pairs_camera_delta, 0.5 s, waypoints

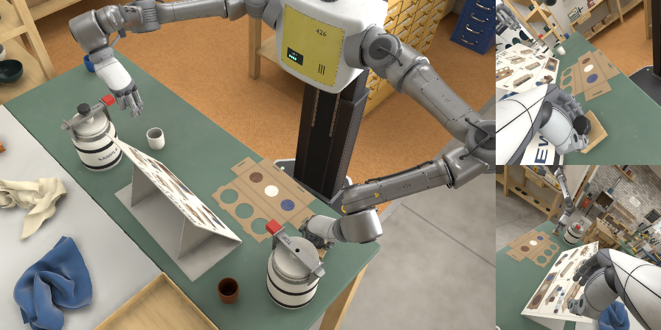R -333 -166 1254, 1 64 77, 63 60 -50, 35, tips 14 26 134, 25 77 136, 7 76 136, -11 43 71. L 206 223 1292, 0 64 77, 82 44 -36, 35, tips 14 -25 134, 26 -76 136, 7 -75 135, -11 -43 72. Base. Camera 2046, 0 -64 -77

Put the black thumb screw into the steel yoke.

R: position x=+0 y=+0 z=+1 grip=-1 thumb thumb_x=+0 thumb_y=-1 thumb_z=+0 index index_x=+1 index_y=+1 index_z=+0 middle middle_x=+1 middle_y=+0 middle_z=+0 ring ring_x=+0 ring_y=+0 ring_z=-1 | L: position x=+0 y=-8 z=-10 rotation rx=+0.4 ry=+0.0 rz=+0.0 grip=-17 thumb thumb_x=+1 thumb_y=-13 thumb_z=-3 index index_x=-1 index_y=+8 index_z=-2 middle middle_x=+0 middle_y=+5 middle_z=-2 ring ring_x=+0 ring_y=+0 ring_z=-5 | base forward=+0 left=+0 turn_left=+0.0
